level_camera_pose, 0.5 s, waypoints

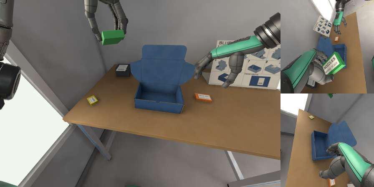R 239 180 277, 0 100 -1, -71 1 71, 70, tips 15 4 124, 21 89 125, 4 90 126, -12 90 122, -27 91 108. L -93 48 335, -1 100 -1, -91 -1 -41, 49, tips 15 -15 124, 21 -79 126, 4 -80 125, -12 -75 122, -27 -76 109. Base. Camera 420, -2 65 76, 100 3 0
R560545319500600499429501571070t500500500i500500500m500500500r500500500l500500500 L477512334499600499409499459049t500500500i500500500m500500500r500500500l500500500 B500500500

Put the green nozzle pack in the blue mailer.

R560545319500600500429500571070 L500553343503596528400501509034t502479496i500513498m501507499r500501500 B500500499
